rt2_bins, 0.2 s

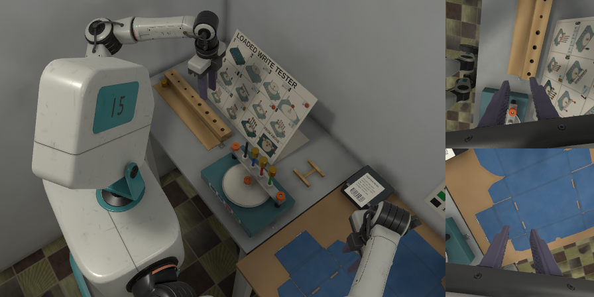R 497 -349 1040, 1 1 -100, -43 -90 -1, 40. L 467 309 1072, 1 0 -100, 92 39 1, 38. Base. Camera 41 -422 1997, 31 46 -83, 85 -53 2

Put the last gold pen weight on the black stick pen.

0 128 128 128 128 128 128 176 125 163 128 127 130 157 179 128 128 128
